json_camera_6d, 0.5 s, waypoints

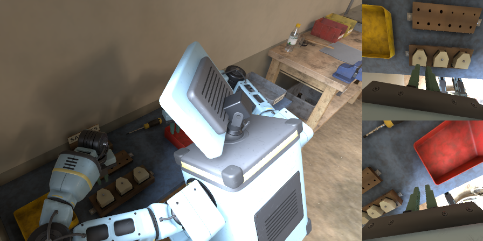R -28 44 1153, -7 73 68, 91 -22 34, 15. L -289 217 942, -7 73 68, 84 -33 44, 15. Base. Camera 973, 7 -73 -68
{"right": {"position": [-0.028, 0.044, 1.153], "rotation": [-0.402, -0.642, 0.653, 0.913, -0.225, 0.341], "gripper": 0.015}, "left": {"position": [-0.289, 0.217, 0.942], "rotation": [-0.541, -0.600, 0.589, 0.838, -0.328, 0.436], "gripper": 0.015}, "base": [0.000, 0.000, 0.000]}

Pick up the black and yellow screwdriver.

{"right": {"position": [-0.026, 0.043, 1.154], "rotation": [-0.402, -0.642, 0.653, 0.913, -0.223, 0.342], "gripper": 0.015}, "left": {"position": [-0.288, 0.216, 0.942], "rotation": [-0.541, -0.600, 0.589, 0.838, -0.326, 0.437], "gripper": 0.015}, "base": [0.006, -0.064, 0.000]}
